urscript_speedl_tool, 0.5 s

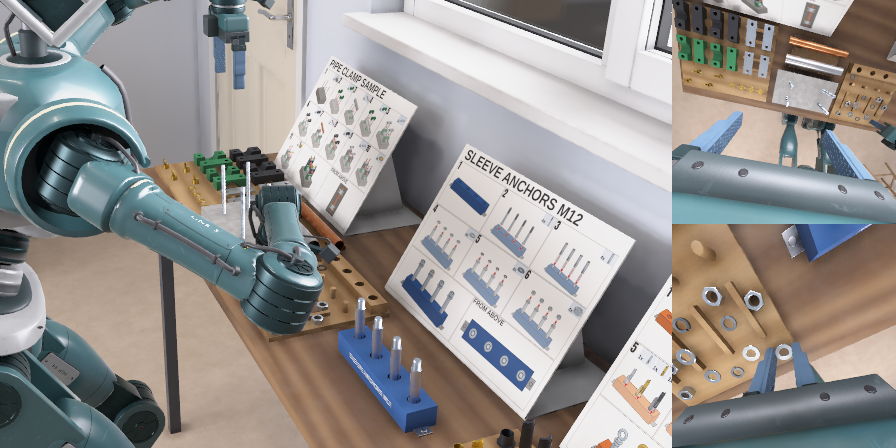R -72 761 1244, -1 100 -1, 15 -1 -99, 22. L -188 458 1645, 0 100 0, 40 0 -92, 110. Base. Camera 1547, 1 42 91, 100 -4 0

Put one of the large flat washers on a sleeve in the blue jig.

speedl(in_tool([0.086, 0.116, -0.114, 0.00, 0.00, 0.00]), a=5) # right
rq_move(254) # right
speedl(in_tool([0.000, 0.000, 0.000, 0.00, 0.00, 0.00]), a=5) # left
rq_move(0) # left
set_base([0.000, 0.000, 0.000])
